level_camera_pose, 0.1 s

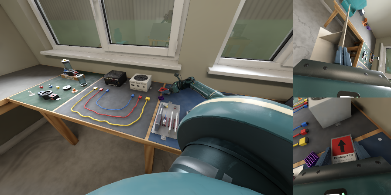R 150 446 668, -72 57 40, 49 1 87, 71. L -550 26 -289, -68 65 35, -2 -50 87, 2. Base. Head -42 38. Camera 463, 0 62 79, 100 0 0
R538612417428557540549501587071 L363507178432565535498450587002 B500500500 E500500

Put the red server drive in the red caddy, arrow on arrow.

R538612417428557540549501587060 L363506178432565536498450587000
